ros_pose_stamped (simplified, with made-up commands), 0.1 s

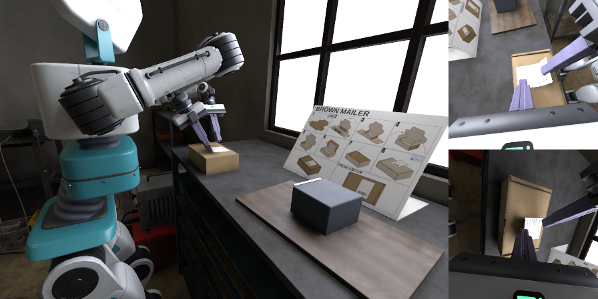R 420 35 102, 50 -1 -87, 87 -3 50, 0. L 492 68 109, -2 -57 -82, -100 3 0, 0. Base. Camera 68 -731 324, 48 83 -28, 87 -49 1
right_pose: {position: {x: 0.4200, y: 0.0348, z: 0.1016}, orientation: {x: 0.693, y: 0.673, z: 0.181, w: 0.184}}
right_gripper: {position: 0.0001}
left_pose: {position: {x: 0.4922, y: 0.0677, z: 0.1092}, orientation: {x: 0.663, y: -0.686, z: 0.208, w: 0.216}}
left_gripper: {position: 0.0000}
base: {forward: 0.0000, left: 0.0000, turn_left: 0.000}

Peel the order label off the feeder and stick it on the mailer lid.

right_pose: {position: {x: 0.4199, y: 0.0348, z: 0.1017}, orientation: {x: 0.693, y: 0.673, z: 0.180, w: 0.183}}
right_gripper: {position: 0.0000}
left_pose: {position: {x: 0.4912, y: 0.0558, z: 0.0955}, orientation: {x: 0.663, y: -0.686, z: 0.208, w: 0.215}}
base: {forward: 0.0001, left: 0.0000, turn_left: 0.000}
